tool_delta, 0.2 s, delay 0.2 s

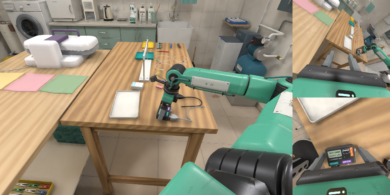R 84 503 574, -20 98 5, 28 1 96, 110. L -371 225 203, 21 48 85, 90 -43 1, 47. Camera 1408, 0 60 80, 100 0 0

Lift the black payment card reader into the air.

R500499507500500500500 L500500500
